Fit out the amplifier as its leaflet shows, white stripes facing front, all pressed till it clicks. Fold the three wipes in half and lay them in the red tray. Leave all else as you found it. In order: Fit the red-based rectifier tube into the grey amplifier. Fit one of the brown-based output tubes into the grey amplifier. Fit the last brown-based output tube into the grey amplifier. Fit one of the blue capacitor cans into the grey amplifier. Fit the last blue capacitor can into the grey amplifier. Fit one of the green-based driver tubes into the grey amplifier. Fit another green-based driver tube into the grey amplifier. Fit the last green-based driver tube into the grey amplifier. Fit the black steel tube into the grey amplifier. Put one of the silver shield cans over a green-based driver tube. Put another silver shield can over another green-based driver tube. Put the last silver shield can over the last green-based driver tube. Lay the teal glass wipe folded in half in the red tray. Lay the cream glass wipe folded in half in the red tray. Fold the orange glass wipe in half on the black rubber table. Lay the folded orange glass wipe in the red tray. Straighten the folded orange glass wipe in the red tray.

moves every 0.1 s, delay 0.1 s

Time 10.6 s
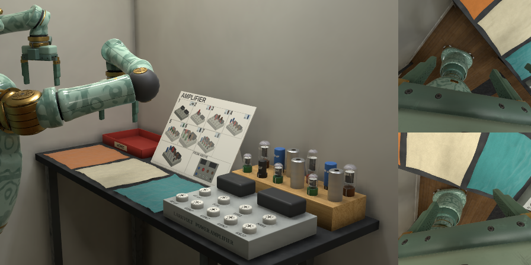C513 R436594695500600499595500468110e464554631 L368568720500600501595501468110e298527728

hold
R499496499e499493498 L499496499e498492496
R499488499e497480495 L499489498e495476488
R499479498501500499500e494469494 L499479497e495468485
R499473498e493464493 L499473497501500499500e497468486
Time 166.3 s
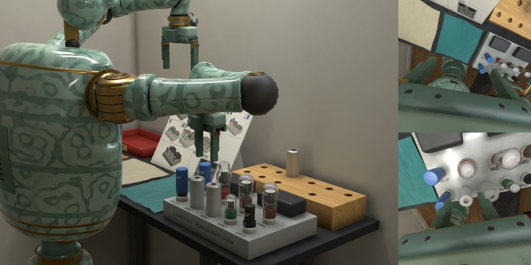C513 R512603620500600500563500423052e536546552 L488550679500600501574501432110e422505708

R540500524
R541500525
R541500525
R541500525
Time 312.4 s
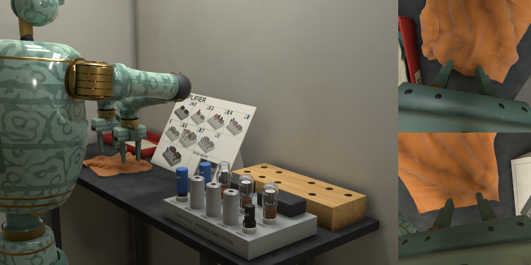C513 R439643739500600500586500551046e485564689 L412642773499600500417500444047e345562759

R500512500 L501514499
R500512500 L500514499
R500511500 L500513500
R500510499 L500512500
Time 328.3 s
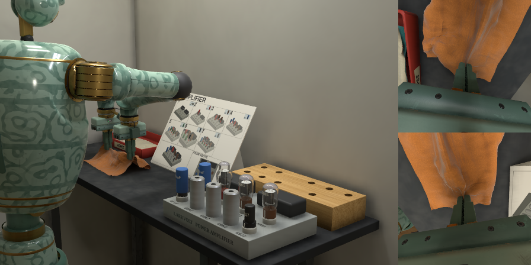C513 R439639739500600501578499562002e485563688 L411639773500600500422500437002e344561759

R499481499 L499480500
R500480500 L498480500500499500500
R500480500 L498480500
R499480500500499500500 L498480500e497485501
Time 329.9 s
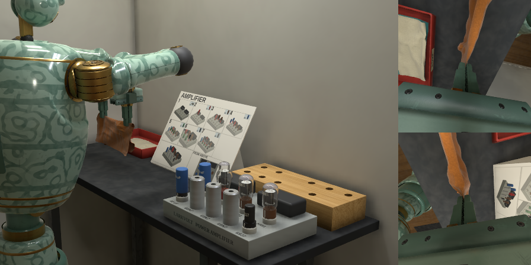C513 R437608739500600501577500564002e486543688 L408608774500600500423500437002e338541761

hold
hold
hold
hold
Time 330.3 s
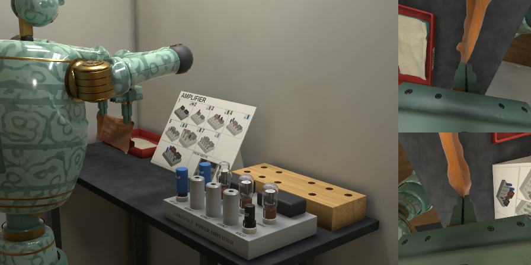C513 R437607740500600501577500564002e486542688 L408607774500600500423500437002e338540761

R500499499
hold
hold
hold
hold
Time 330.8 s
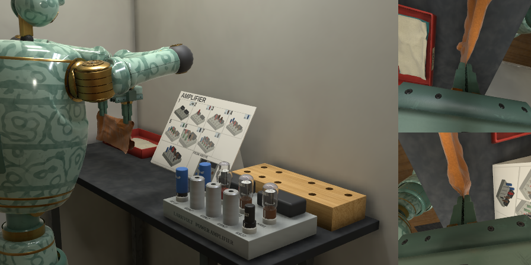C513 R437607739500600501577500564002e486542688 L408607774500600500423500437002e338540761

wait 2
B502499500
B505498500
B509497499
B512495499
B516494498
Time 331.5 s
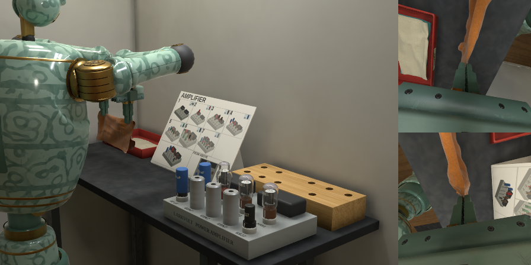C513 R439607741500600501577499563002e489542690 L410607775500600500422500437002e340540763

B519493498
B521492498
B522492499
B522491498
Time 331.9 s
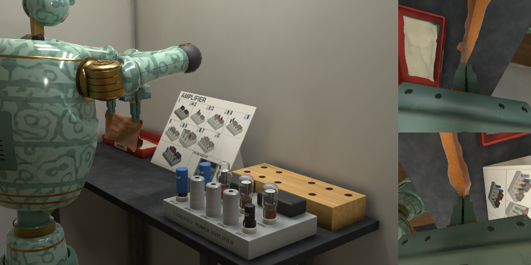C513 R445607747500600501578500563002e495542696 L417607781500600500422500437002e348540770

B522491498
B521492498
B521493498
R499500500 B518493498
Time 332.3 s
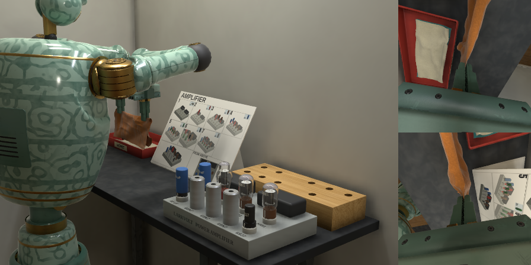C513 R452607752500600501578500563002e501542700 L424607787500600500422500438002e354540775

B515494499
B512495499
B509497499
hold
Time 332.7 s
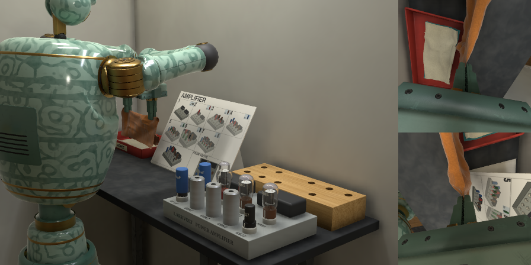C513 R458607757500600501578500562002e507542705 L431607792500600500422500438002e360540780

hold
hold
hold
hold
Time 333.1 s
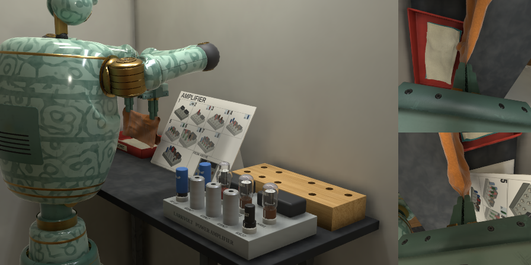C513 R458607757500600501578499562002e507542705 L431607792500600500422500438002e360540780

hold
hold
R498499502 L498499502
R496499505 L496499506
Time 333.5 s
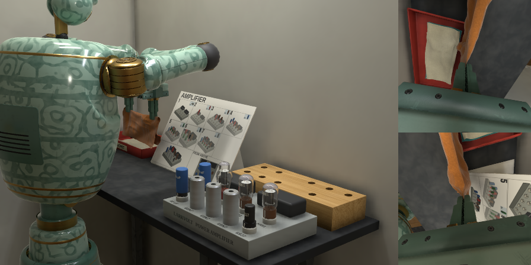C513 R459607758500600500578500562002e507542705 L431607792500600500422500438002e360540780

R493500510 L493499510
R491500513501500499500 L491499513501499499500
R489499516501499499500 L488499516
R488499519501499499500 L487500519501499499500
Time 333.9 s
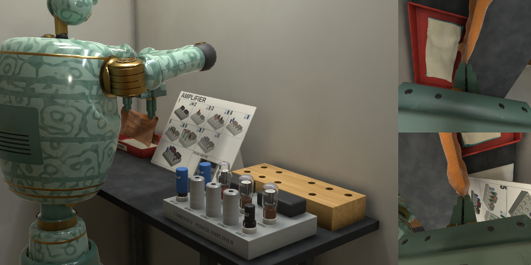C513 R456607762501600501578499562002e502542710 L428607797501600501422501437002e356541781

R487499522501499499500 L486500523501499499500
R488499525501499498500 L486499525501499498500
R490499527502500497500 L488499528502499497500
R493499529503500497500 L491499529503500497500
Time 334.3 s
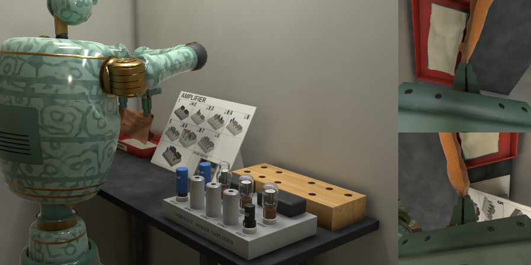C513 R451607770502600501577497563002e496543715 L423607805502600501423502437002e353542782

R496499529504500497500 L495499530503500497500
R499500530504500496500 L498499530504500497500
R501500530504500496500 L500500531504500496500
R503500529504500495500 L503500531504500495500
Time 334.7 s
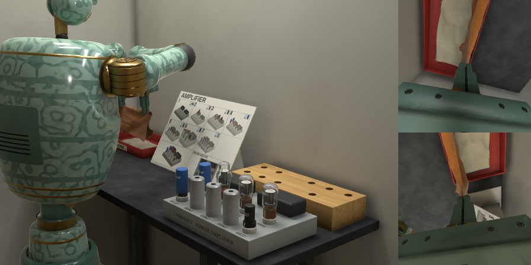C513 R449607784507600506577491563002e483545722 L420607819507600506423509437002e352546782

R508500529506500493500 L507500530506500494500
R513501527507500491500 L511501529508499492500e505504499
R518502526509500490500 L516502527509499490500
R521502526510500488500 L520502527510500489500
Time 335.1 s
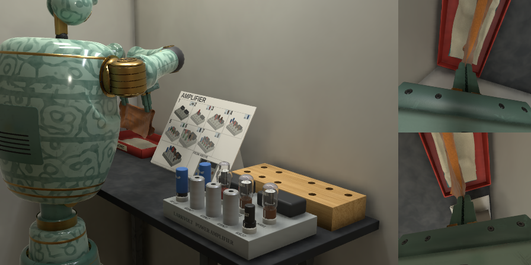C513 R452607796517598513576479562002e476547725 L423607832516598513425521438002e355549782

R523502525510500488500 L522502527510500488500
R523503524509500488500 L522502526510500488500
R521506520508500490500 L518505522509499490500
R517509516506500491500 L515509517507499492500
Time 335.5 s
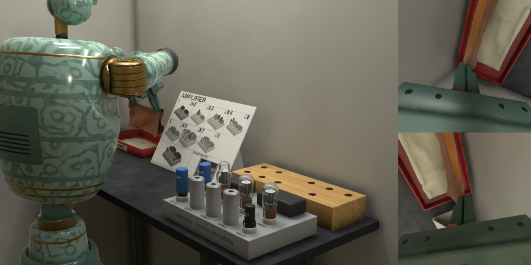C513 R459609806530592524572462558002e472549727 L431609841530593524428538441002e359553782

R513511511505500494500 L512511512505500494500
R510512507503500496500 L509512508504500496500
R508510503502500497500 L506509505
R506507502 L504506503502499499500
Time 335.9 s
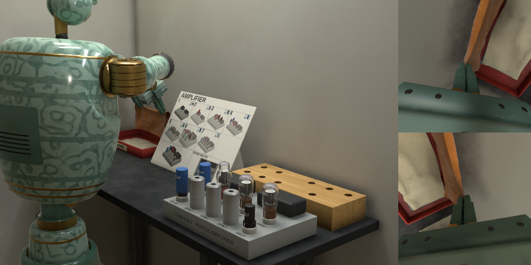C513 R465614812537587531568451556002e468554727 L436614847538587531432549445002e363558780

R504504500501500499500 L502503502
hold
hold
R502499499
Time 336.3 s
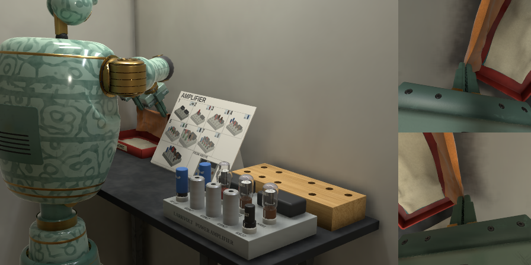C513 R466616812538587532567450555002e469554727 L437616848538587532433550445002e365559780

hold
hold
hold
hold
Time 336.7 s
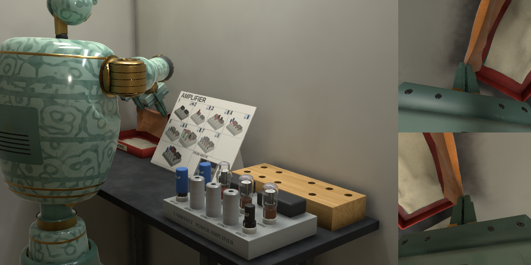C513 R466616812538587532567450555002e468554727 L437616848538587532433550445002e365559780

hold
hold
hold
hold
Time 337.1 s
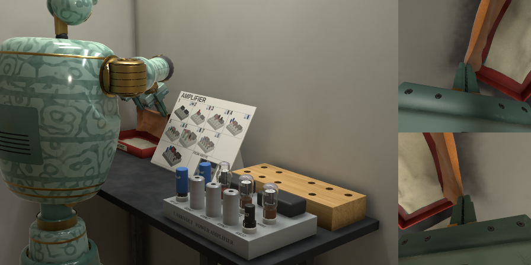C513 R466616812538587532567450555002e468554727 L437616848538587532433550445002e365559780

hold
hold
R501502498 L498502499500500500500
R501505498 L498505499
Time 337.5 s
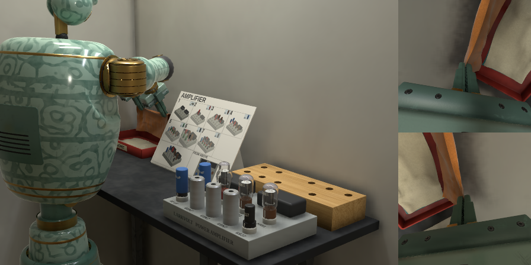C513 R466616812538587532567450555002e468555727 L437616847538587532433550445002e364559780

R500509498499500500500 L498508499
R499511497 L497510498499500501500
R497513495499501501500 L494512496
R494512493498501502500 L492512494498499502500
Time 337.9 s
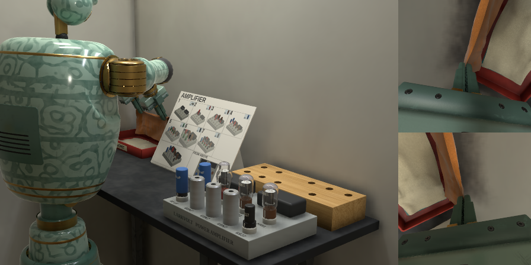C513 R465620811538587531567451556002e468556728 L436620847538587531432549445002e364561780

R491510491497500503500 L489510492498499503500
R489509489497500503500 L487508490497500504500
R489509488497500504500e504499499 L486507489497500504500e487496504
R488509488497500504500 L486508489497500504500
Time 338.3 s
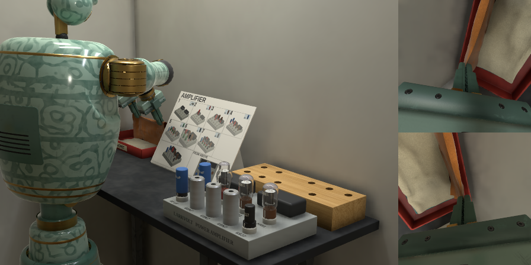C513 R460624808533590528570457557002e469558727 L431624843534590527430543443002e359562781

R489509488497500503500 L487509489497500504500
R490510489497500503500 L487510490497500503500
R490511490497500503500 L487511491498500503500
R490511490497501503500 L488511491498499503500
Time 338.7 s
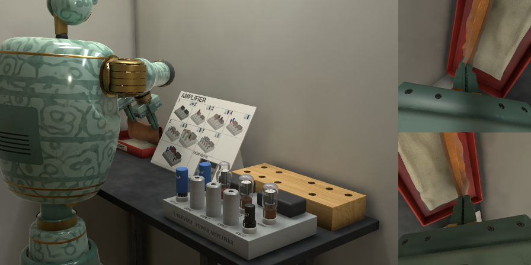C513 R456628804529592525571461559002e469559727 L427628839530592524429539442002e356562781

R490511489498501502500 L488511490498499503500
R490511489498500502500 L488511490498500503500
R490512490497500502500 L488511491498500503500
R490513491497500503500 L488511491498500503500
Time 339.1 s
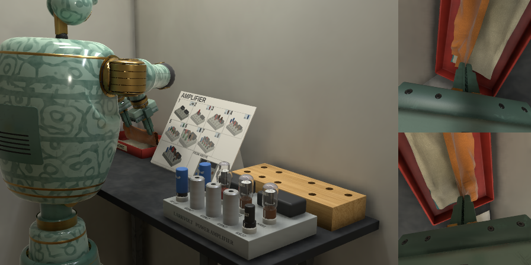C513 R451633800526594522573466560002e470561727 L423633836527594522427534441002e352563782

R491513491498500503500 L489512491498500503500
R492512490498500502500 L489513491498500503500
R491512490498500502500 L489513491498500503500
R491513491498500502500 L489512492498499503500
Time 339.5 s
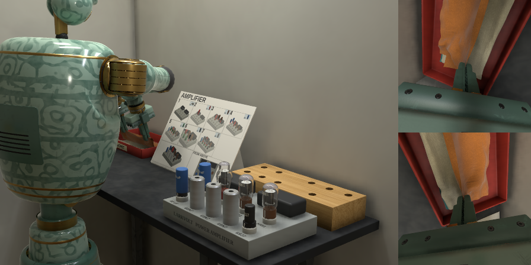C513 R447638796522596519574471561002e469564726 L418639832523596518426529440002e348565782

R492512492498500503500 L490511493498499503500
R494510493498500502500 L492509493498500503500
R495507494498500502500 L493507494
R497505495 L494505496499500502500
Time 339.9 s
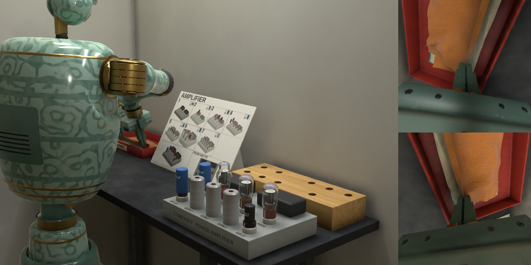C513 R444643794519597516575475561002e468567726 L415643829520597516425525439002e347566782

hold
R501501498499500500500
hold
hold
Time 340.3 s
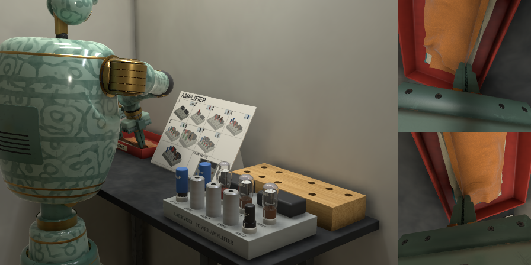C513 R443643793518597516575476562002e468567726 L414643829519597515425524439002e347567781

hold
R500501498 L498501499
R500502497 L498502498
R500502498
hold
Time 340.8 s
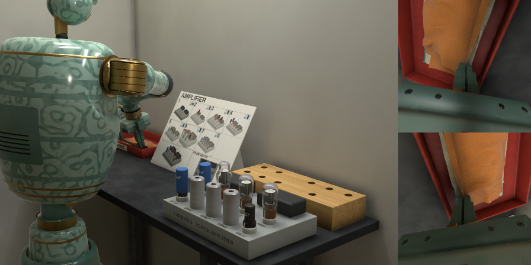C513 R443644793519597516575476562002e468568726 L414644828519597515425524439002e347567781

hold
hold
R501499498500500500515 L499499500500500500515
hold
hold
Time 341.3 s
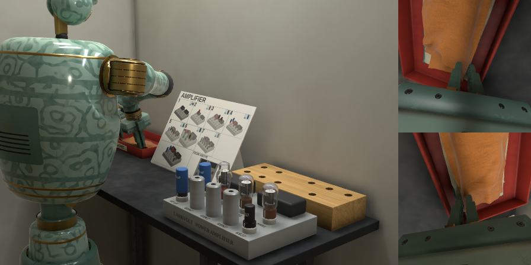C513 R443644793519597516575476562017e468568726 L414644829519597515425524438017e347567781

R500500500
hold
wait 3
R499496499 L499496499
R498493498499500501500 L498493498499500501500
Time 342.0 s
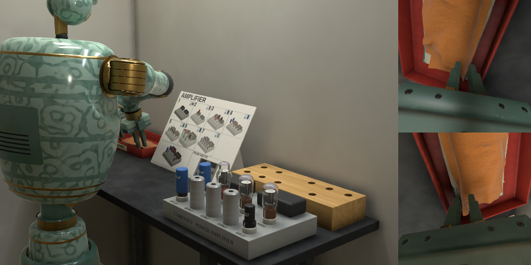C513 R443644793519597515575476562017e468568726 L414644829519597515425524438017e346567782

R498488497 L498489497
R498486498499500501500 L498486497499500502500
R499484499499500501500 L499484498499500502500e501487502
R500484500499500502500 L501483500499500501500
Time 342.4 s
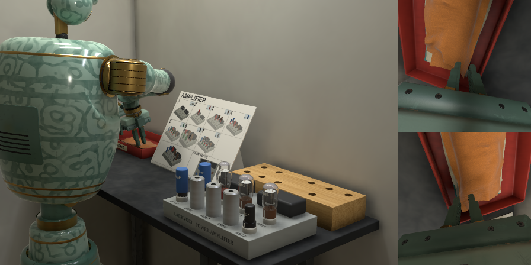C513 R442639792517597514575478562017e470565726 L413639828517598514425522438017e346563782

R504483502 L504483502
R507483503 L506484503
R507485503 L507485504
R506486503e502489501 L507485504
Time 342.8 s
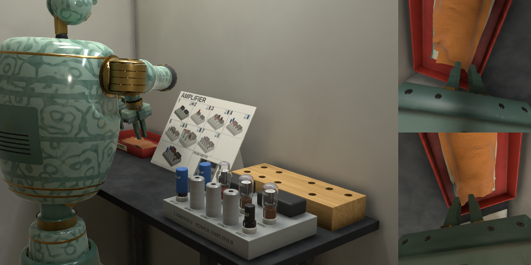C513 R444633793516598514575479562017e472562726 L414633829516598513424521438017e347560782

R505488503 L505488503
R503491502 L504491502
R502495501
hold
